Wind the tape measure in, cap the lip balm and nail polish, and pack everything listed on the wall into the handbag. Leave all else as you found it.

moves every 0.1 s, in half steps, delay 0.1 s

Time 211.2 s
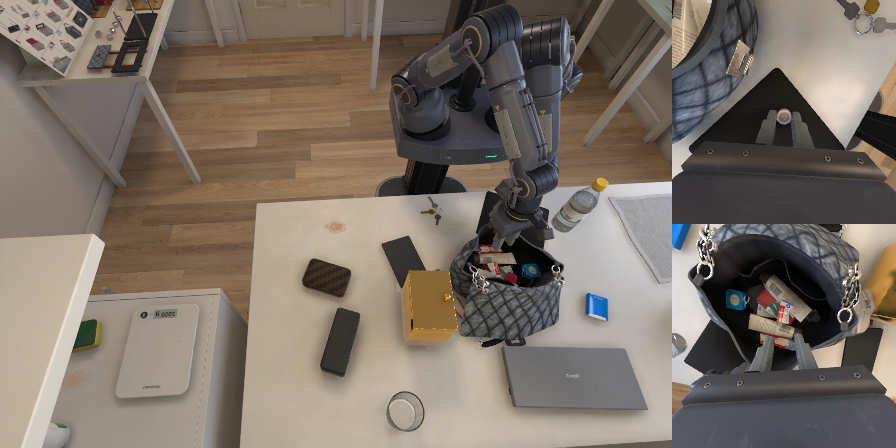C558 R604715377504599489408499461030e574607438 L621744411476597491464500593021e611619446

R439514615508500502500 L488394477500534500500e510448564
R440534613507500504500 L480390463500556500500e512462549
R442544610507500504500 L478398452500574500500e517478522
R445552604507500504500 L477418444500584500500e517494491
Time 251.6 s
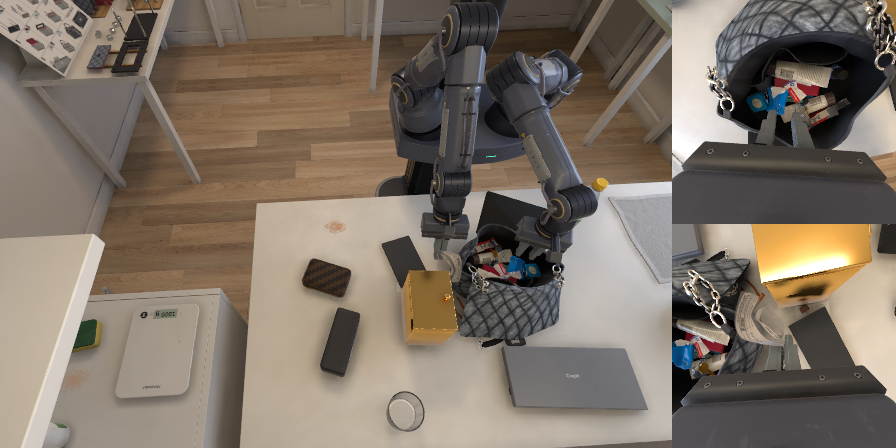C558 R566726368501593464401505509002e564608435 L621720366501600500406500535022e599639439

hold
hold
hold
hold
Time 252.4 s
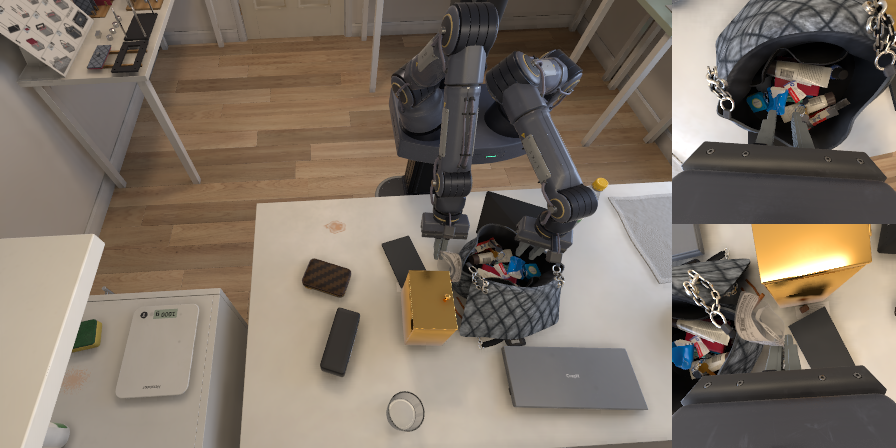C558 R566726368501593464401505509002e564608435 L621720366501600500406500535022e599639439

hold
hold
hold
hold
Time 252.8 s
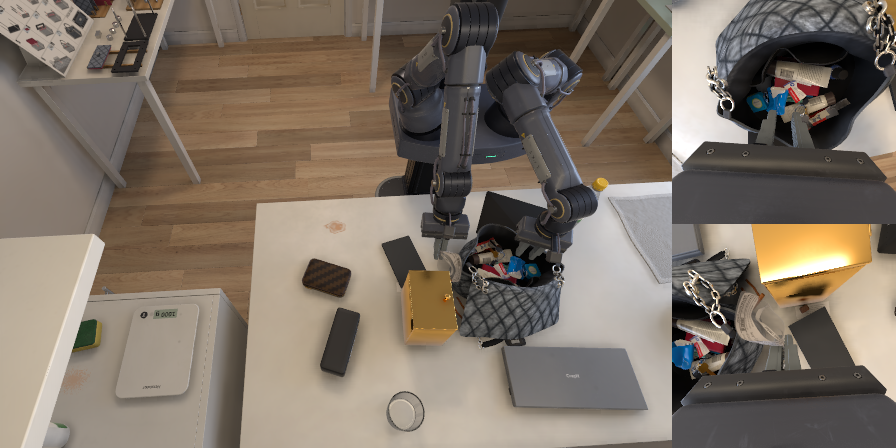C558 R566726368501593464401505509002e564608435 L621720366501600500406500535022e599639439

hold
hold
hold
hold
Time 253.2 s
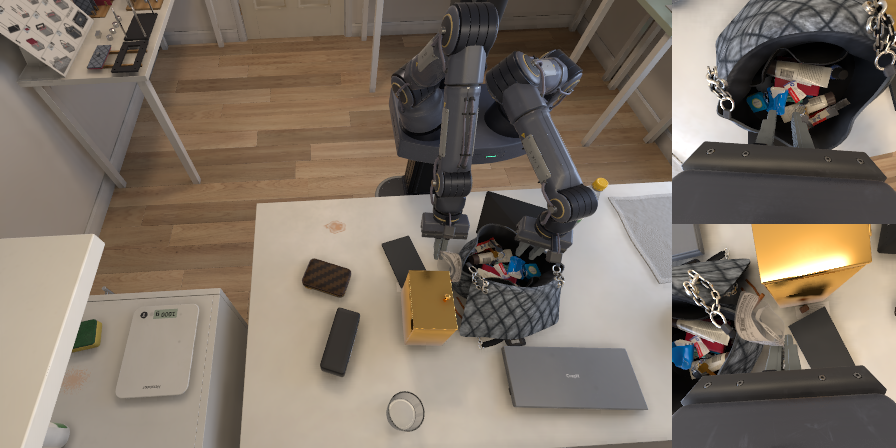C558 R566726368501593464401505509002e564608435 L621720366501600500406500535022e599639439

hold
hold
hold
hold
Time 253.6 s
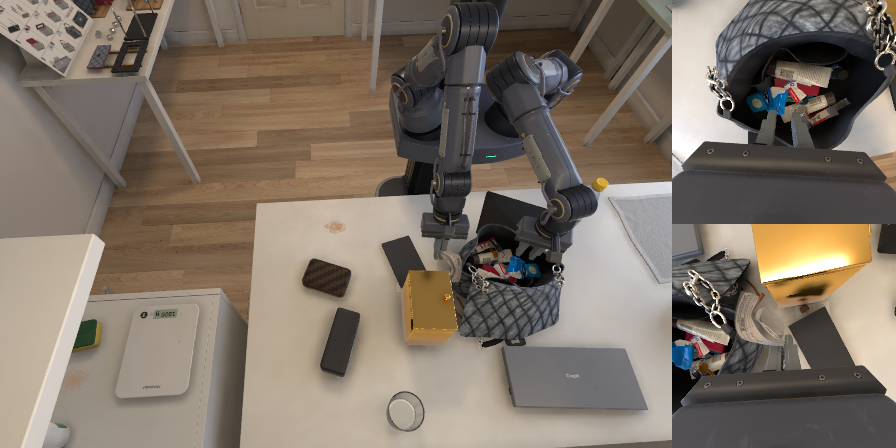C558 R566726368501593464401505509002e564608435 L621720366501600500406500535022e599639439

hold
hold
hold
hold
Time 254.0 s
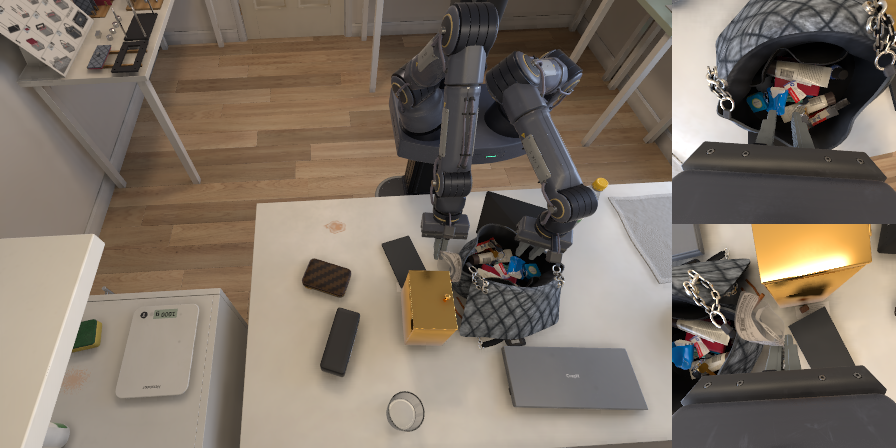C558 R566726368501593464401505509002e564608435 L621720366501600500406500535022e599639439

hold
hold
hold
hold
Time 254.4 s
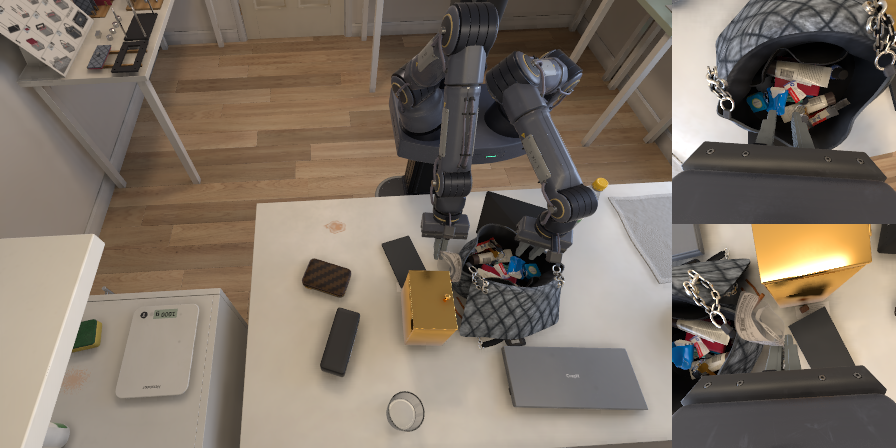C558 R566726368501593464401505509002e564608435 L621720366501600500406500535022e599639439

hold
hold
hold
hold
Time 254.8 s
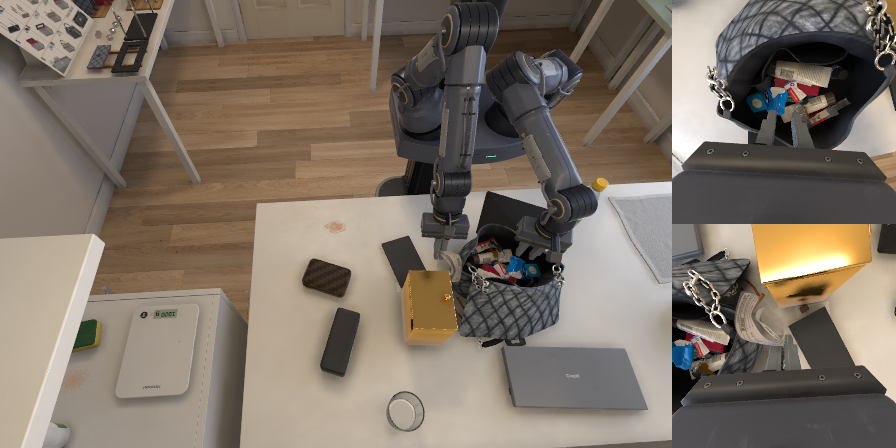C558 R566726368501593464401505509002e564608435 L621720366501600500406500535022e599639439

hold
hold
hold
hold
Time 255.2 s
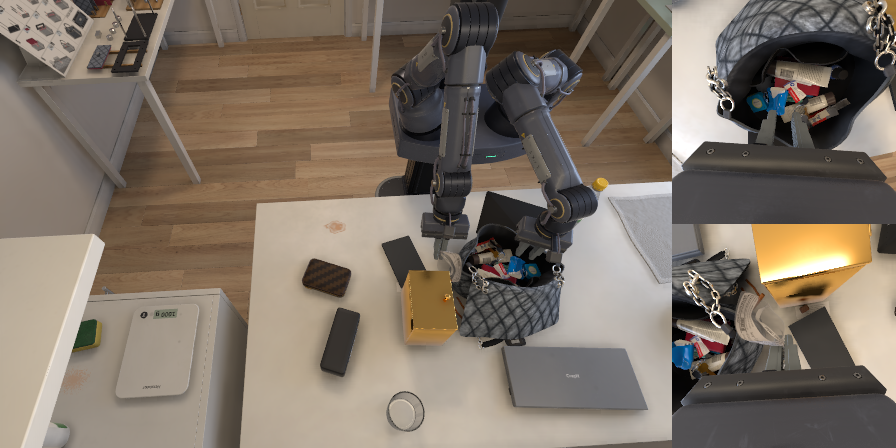C558 R566726368501593464401505509002e564608435 L621720366501600500406500535022e599639439

hold
hold
hold
hold
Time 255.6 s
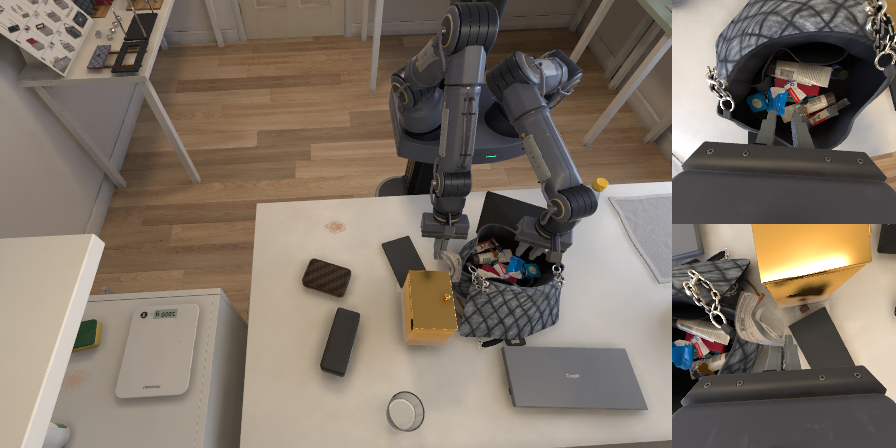C558 R566726368501593464401505509002e564608435 L621720366501600500406500535022e599639439

hold
hold
hold
hold
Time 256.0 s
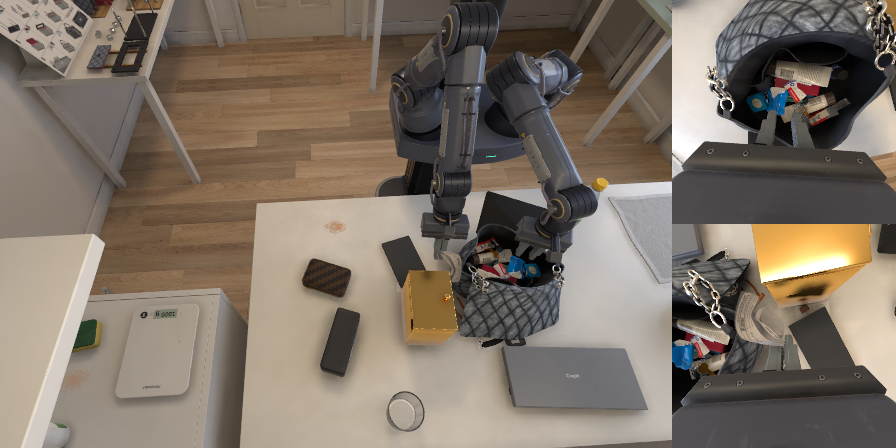C558 R566726368501593464401505509002e564608435 L621720366501600500406500535022e599639439

hold
hold
hold
hold
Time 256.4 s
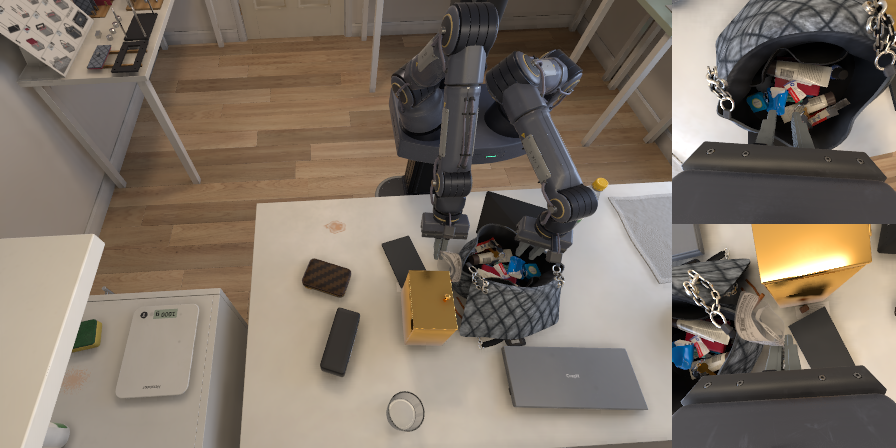C558 R566726368501593464401505509002e564608435 L621720366501600500406500535022e599639439

hold
hold
hold
hold
